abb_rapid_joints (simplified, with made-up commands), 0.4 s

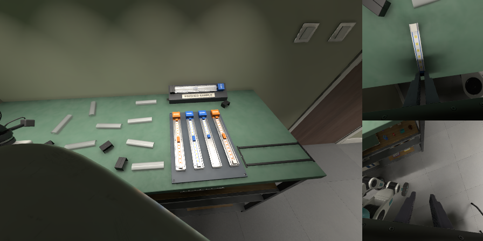R joints 113 102 -96 135 -82 105 30, 259 -400 153, 0 0 -100, 8 -100 0, 38. L joints 77 138 -102 115 94 -87 10, 12 543 37, -28 -19 -94, 57 -82 0, 11. Torso joints 387. Base. Head 30 46. Camera 140 40 497, 60 35 -72, 50 -87 0
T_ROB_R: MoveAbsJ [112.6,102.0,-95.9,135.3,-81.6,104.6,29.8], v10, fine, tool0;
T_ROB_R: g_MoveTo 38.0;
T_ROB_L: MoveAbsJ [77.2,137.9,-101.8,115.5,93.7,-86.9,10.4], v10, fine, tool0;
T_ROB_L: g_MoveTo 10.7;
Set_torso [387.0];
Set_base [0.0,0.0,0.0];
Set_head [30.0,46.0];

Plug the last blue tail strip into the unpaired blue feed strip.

T_ROB_R: MoveAbsJ [112.3,102.2,-96.3,135.4,-82.0,104.0,29.7], v10, fine, tool0;
T_ROB_L: MoveAbsJ [75.2,134.6,-88.8,125.4,96.6,-95.9,10.5], v200, fine, tool0;
T_ROB_L: g_MoveTo 0.0;
Set_torso [390.0];
